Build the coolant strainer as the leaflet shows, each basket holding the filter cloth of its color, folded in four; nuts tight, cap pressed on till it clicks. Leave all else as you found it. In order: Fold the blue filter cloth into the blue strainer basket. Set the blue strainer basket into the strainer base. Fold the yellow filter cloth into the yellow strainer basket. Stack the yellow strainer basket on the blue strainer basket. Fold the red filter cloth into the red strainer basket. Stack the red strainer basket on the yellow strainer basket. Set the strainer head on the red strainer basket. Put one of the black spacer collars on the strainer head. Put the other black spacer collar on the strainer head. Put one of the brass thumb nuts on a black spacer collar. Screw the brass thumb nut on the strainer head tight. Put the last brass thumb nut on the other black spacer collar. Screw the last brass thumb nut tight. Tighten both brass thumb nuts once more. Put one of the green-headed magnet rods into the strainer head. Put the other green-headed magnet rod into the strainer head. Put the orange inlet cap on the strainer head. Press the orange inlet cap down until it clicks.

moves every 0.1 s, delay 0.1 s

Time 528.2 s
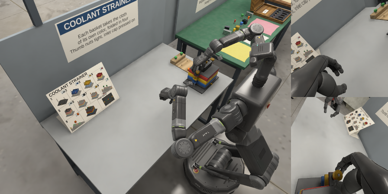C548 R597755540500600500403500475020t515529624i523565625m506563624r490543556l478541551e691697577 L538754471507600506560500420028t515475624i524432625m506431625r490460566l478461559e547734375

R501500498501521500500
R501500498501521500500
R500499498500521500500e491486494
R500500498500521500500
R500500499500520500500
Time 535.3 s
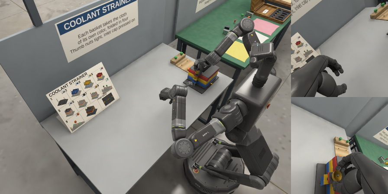C548 R597753539500600500469500595029t515524624i523568625m506569625r490540565l478539558e662678562 L538754471507600506560500420028t515475624i524432625m506431625r490460566l478461559e547733375

R501500500500479500500
R501500501500479500500
R501499501500479500500e520505510
R502499501500480500500
R502499500500480501500
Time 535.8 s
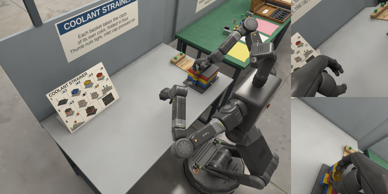C548 R597753539500600500437500578029t515524624i524568625m506569625r490540566l478539559e670681567 L538754471507600506560500420028t515475624i524432625m506431625r490460566l478461559e547734375

R501499500499479501500
R501500501499479500500
R501499501500479500500
R501499500500479500500e518507507
R501499500500479500500
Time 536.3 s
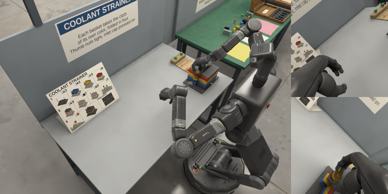C548 R597753539500600500414500551029t515524624i524568625m506569625r490540566l478539559e680685572 L538754471507600506560500420028t515475624i524432625m506431625r490460566l478461559e547734375

R501499501500479500500
R502500501500479500500
R501499501500479500500
R501499501500479500500
R501500501500479500500
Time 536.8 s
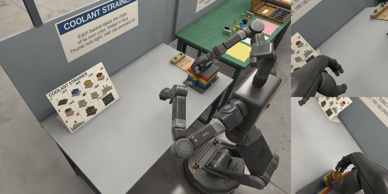C548 R597753539500600500401500517029t515524624i524568625m506569625r490540566l478539559e687690575 L538754471507600506560500420028t515475624i524432625m506431625r490460566l478461559e547734375

R501500500500479501500e508508503
R501499500499479501500
R501499501500479500500
R501499501500479500500
R501500501500479500500
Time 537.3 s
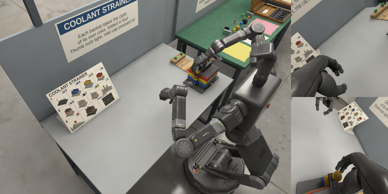C548 R597753539500600500402500481029t515524624i524568625m506569625r490540566l478539559e691695577 L538754471507600506560500420028t515475624i524432625m506431625r490460566l478461559e547734375

R501499500500479500500
R501500500500479500500
R501500500500479500500
R501500501500479500500
R501499501500479500500e491510502
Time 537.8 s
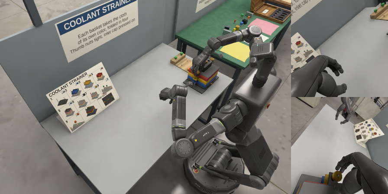C548 R597753539500600500414500448029t515524624i524568625m506569625r490540566l478539559e690702579 L538754471507600506560500420028t515475624i524432625m506431625r490460566l478461559e547734375

R501499500500478500500
R501499500500478500500
R501499500500479500500
R501499500500479500500
R501499500500479500500e484504499
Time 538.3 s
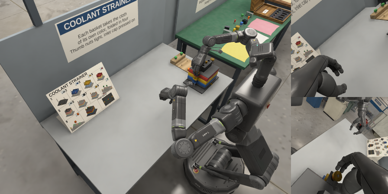C548 R597753539500600500439500421029t515524624i524568625m506569625r490540566l478539559e685707580 L538754471507600506560500420028t515475624i524432625m506431625r490460566l478461559e547734375

R501500501500479500500
R500499501501479501500
R501500500500479500500
R501499500500479500500
R501499500500479500500
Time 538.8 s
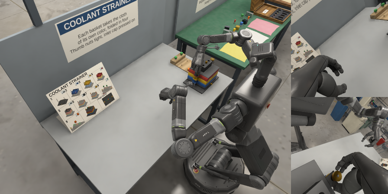C548 R597753539500600500471500404029t515524624i524568625m506569625r490540566l478539559e676710579 L538754471507600506560500420028t515475624i524432625m506431625r490460566l478461559e547733375

R501499500500479500500e480500495
R501499500500480500500
R501500500501479500500
R501500500501479500500
R501500500500479500500
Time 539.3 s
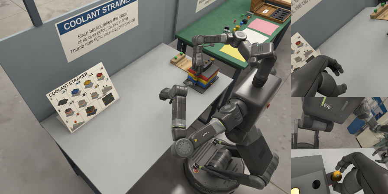C548 R597753539500600500507500400029t515524624i524568625m506569625r490540566l478539559e667711577 L538754471507600506560500420028t515475624i524432625m506431625r490460566l478461559e547733375

R501500500500480500500e481500493
R501502500500480500500i500499500m500499500
R502503500501485500500t500501500
R502503500t501509499i499495499m500495499r500500499l501500499
R502502501500498500500t500502501i500499500m500498500r500500501l501500500
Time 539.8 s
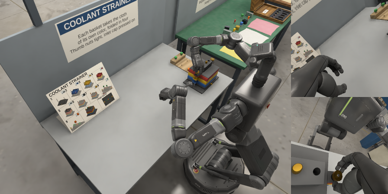C548 R596754539500600500536500407028t515525624i524568625m506568625r490540566l478539559e659712574 L538755471507600506560500420028t515475624i524432625m506431625r490460566l478461559e547734375

Rt501507499i499496499m500496499r500500499l501500499
Rt501514496i499492498m500494497r500500497l500500498
Rt502515495i499491498m500493497
Rt502519494i499489497m500491497r500500497l501500497
Rt502520493i498488497m500491497r500500497
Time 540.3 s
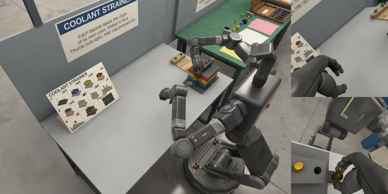C548 R597755539500600500537500407021t515529624i524565625m506565624r490540562l479539556e658712574 L538754471507600506560500420028t515475624i524432625m506431625r490460566l478461559e547734375

Rl501501498
Rt502523492i498486496m500489496r500500497l500500498
Rm500488496l500500498
Rt503524492r500501497l500500498
Rt503525491l500501498
hold
Rt503526490r499501499l500501499
Rr499501499l500501499
hold
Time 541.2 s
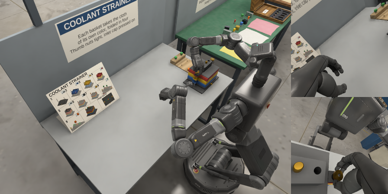C548 R596755539500600500537500407020t515529624i525565625m506564625r490541557l478541552e658712574 L538754471507600506560500420028t515475624i524432625m506431625r490460566l478461559e547734375

hold
R502499500500508500500i497486495r500501499
R502499500500516500500
R502499500500520500500e518498507
R502499500500520501500
R501499500500520501500
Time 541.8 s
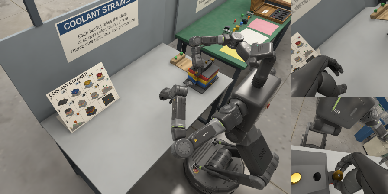C548 R597755539500600500521500402020t514529624i525564625m506565625r490542556l478541551e662712576 L538754471507600506560500420028t515475624i524432625m506431625r490460566l478461559e546734375

R501499500500520500500
R501499500500520500500e519497505
R502499500500520500500
R502499500500521500500
R501500500500520500500t505526491m499488495r500501500
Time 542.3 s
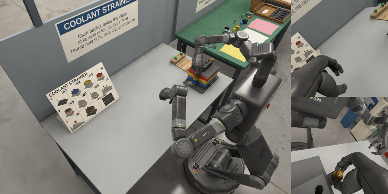C548 R597755539500600500483500401020t514529624i525564625m506565625r490542556l478541551e671711578 L538754471507600506560500420028t515475624i524432625m506431625r490460566l478461559e547733375

R501499500500520501500e518494503
R501499500500520501500
R502499500500521500500
R502499499500521500500
R501499499500520500500
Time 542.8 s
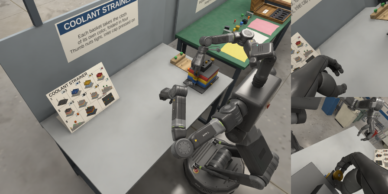C548 R597755539500600500450500414020t515529624i524564625m505564625r490543556l478541551e680709580 L538754471507600506560500420028t515475624i524432625m506431625r490460566l478461559e547734375

R501499500500520500500
R502499500500520500500e514489499
R502499500500520501500
R501499499500520500500
R501499500500519500500
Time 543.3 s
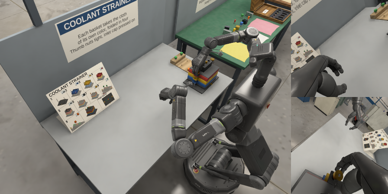C548 R597755539500600500424500435020t515529624i524564625m505564625r490543556l478541551e687705580 L538754471507600506560500420028t515475624i524432625m506431625r490460566l478461559e546734375

R501499500500513500500
hold
hold
hold
hold
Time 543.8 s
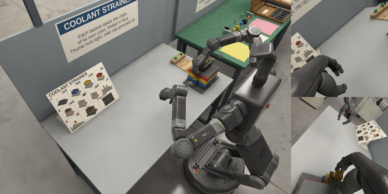C548 R597755539500600500415500447020t515529624i524564625m505564625r490543556l478541551e689703579 L538754471507600506560500420028t515475624i524432625m506431625r490460566l478461559e546734375

hold
R501500500
hold
hold
R501500500500508500500
R501500500500516500500e505488497
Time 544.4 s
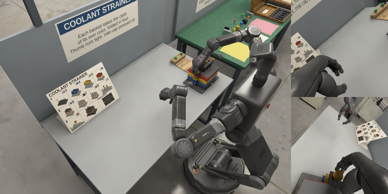C548 R597755539500600500415500448020t515529624i524564625m505564625r490543556l478541551e689703579 L538754471507600506560500420028t515475624i524432625m506431625r490460566l478461559e546734375

R501500500500520500500
R501500500500520500500
R501500500500520500500
R501500500500521500500
R501500500500521500500e498485495
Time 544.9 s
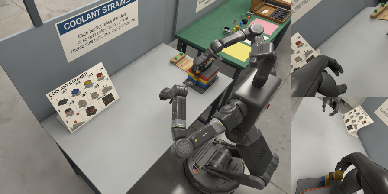C548 R597755539500600500402500478020t515529624i524564625m505564625r490543556l478541551e691697578 L538754471507600506560500420028t515475624i524432625m506431625r490460566l478461559e547734375

R501500500500521500500
R501500500500520500500
R501500500500520500500
R501500500500520500500
R501500500500521500500e489489495
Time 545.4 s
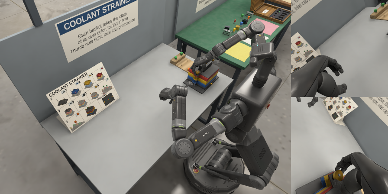C548 R597755539500600500400500510020t515529624i524564625m505564625r490543556l478541551e689691575 L538754471507600506560500420028t515475624i524432625m506431625r490460566l478461559e547734375

R501500500500521500500
R501500500500521500500
R501500500500520500500
R501500500500520500500e484489493
R501500500499521500500
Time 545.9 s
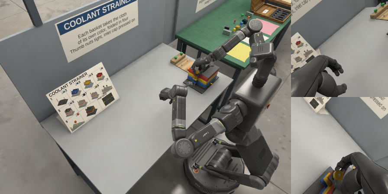C548 R597755539500600500411500546020t515529624i524564625m505564625r490543556l478541551e682687573 L538754471507600506560500420028t515475624i524432625m506431625r490460566l478461559e547734375

R501500500500521500500
R501500500500521500500
R501500500500519500500
R501500500500512500500
R501500500500505500500
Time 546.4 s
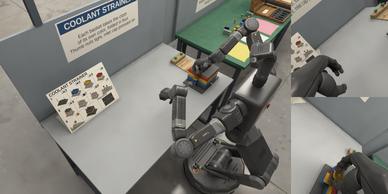C548 R597755539500600500432500573020t515529624i524564625m505564625r490543556l478541551e673682569 L538754471507600506560500420028t515475624i524432625m506431625r490460566l478461559e547734375

hold
hold
hold
R501500500500507500500e493495495
R501500500500515500500
R501500500500520500500t503526490i497485495m501489496
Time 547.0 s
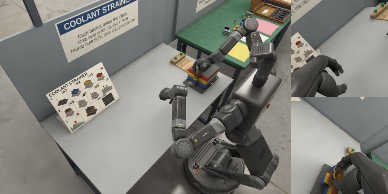C548 R597755539500600500436500577020t515529624i524564625m505564625r490543556l478541551e671681568 L538754471507600506560500420028t515475624i524432625m506431625r490460566l478461559e547734375

R501500500500521500500
R501500500500520500500
R501500500500520500500e483495489
R501500500499520500500
R501500500500520500500
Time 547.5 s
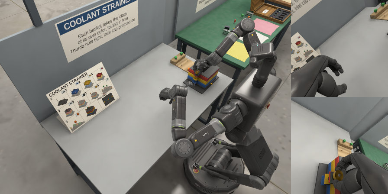C548 R597755539500600500465500594020t514529624i524564625m506565625r490543556l478541551e662679562 L538754471507600506560500420028t515475624i524432625m506431625r490460566l478461559e547734375

R501500500500521500500
R501500500500521500500
R501500500499520500500
R501500500500520500500e487498491
R501500500500520500500
